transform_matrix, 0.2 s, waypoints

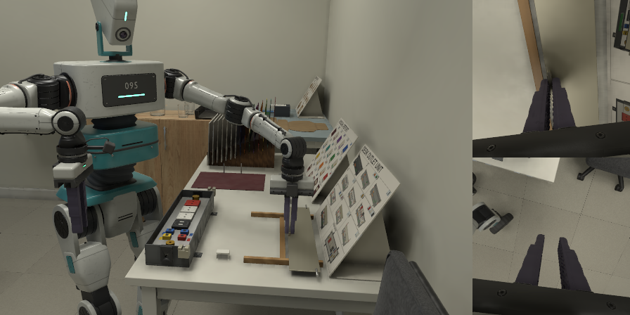R 375 -326 148, 0 0 -100, 67 -74 0, 23. L 628 218 33, 0 0 -100, 81 58 0, 6. Base. Camera 1283 -777 579, -64 72 -26, 75 66 1
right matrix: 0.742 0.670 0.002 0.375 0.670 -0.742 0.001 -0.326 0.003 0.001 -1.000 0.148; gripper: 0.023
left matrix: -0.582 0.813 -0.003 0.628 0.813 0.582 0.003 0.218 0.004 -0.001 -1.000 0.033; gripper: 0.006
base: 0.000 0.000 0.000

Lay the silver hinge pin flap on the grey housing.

left matrix: -0.581 0.814 -0.003 0.627 0.814 0.581 0.003 0.217 0.004 -0.001 -1.000 0.059; gripper: 0.000
